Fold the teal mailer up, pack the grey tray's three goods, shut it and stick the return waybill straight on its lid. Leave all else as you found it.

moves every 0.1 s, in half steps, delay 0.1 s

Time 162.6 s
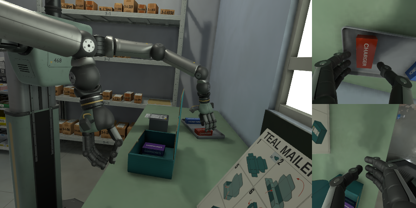C513 R476571369531594486405529488005t500488645i523511646m500510646r477510647e403482330 L584594516521598506474500596064t500542645i523460647m500460647r477460647e505493538

L498522499
hold
hold
L497498501
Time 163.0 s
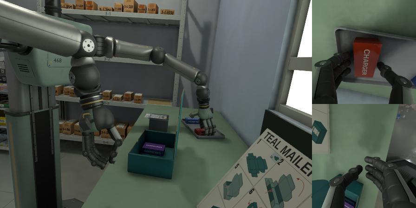C513 R475571369531594486405530488005t500488645i523511646m500510646r477510647e403482330 L585600516522597506474500596065t500542645i523460646m500460647r477460647e506497536

Lt500498500i500502500m500502500r500502500
Lt500495500i500505500m500505500r500505500
hold
Lt500495500i500505500m500505500r500505500
Lt500495500i500505500m500505500r500505500
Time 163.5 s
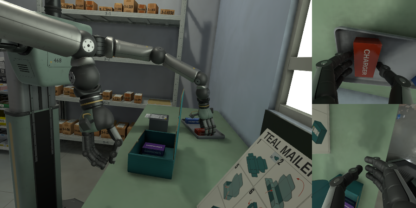C513 R475571369531594486405530488005t500488645i523511646m500510646r477510647e403482330 L585600516522597506474500596057t500538645i523463646m500464647r477464647e506497536

Lt500495500i500505500m500505500r500505500
Lt500495500i500505500m500505500r500505500
Lt500495500i500505500m500505500r500505500
Lt500495500i500505500m500505500r500505500
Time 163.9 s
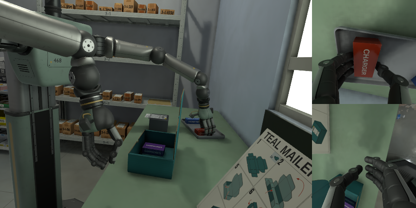C513 R475571369531594486405530488005t500488645i523511646m500510646r477510647e403482330 L585600516522597506474500596047t500533645i523468647m500469647r477469647e506497536

Lt500499500i500505500m500502500r500505500
Li500501500m500500499r500500499
Lt500494498i500501499m500503499r500502499
Lt500489497i500503499m500505499r500504499
Lt500486496i500506499m500507499r500507499
L496494500t500487497
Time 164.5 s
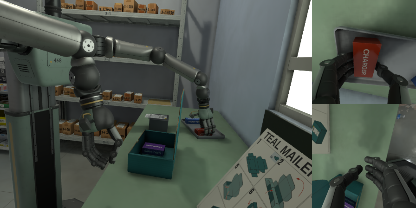C513 R475571369531594486405530488005t500488645i523511646m500510646r477510647e403482330 L585600516521597506474500596043t500532645i523470646m500471647r477471646e506497536

L496468500
L496436500m500507499e500462511
L486414499498500499500e495444528
L468408494497502501500
